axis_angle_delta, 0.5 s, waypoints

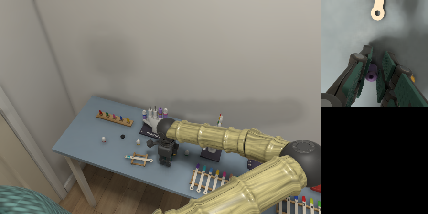R 560 -322 813, 0 0 -100, 96 -26 0, 18. Base. Camera -42 -338 1824, 67 5 -74, 8 -100 0

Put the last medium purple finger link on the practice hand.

position: 2.0 0.9 6.4; rotation: 0.47 -0.88 0.06 0.1; gripper: 1.2
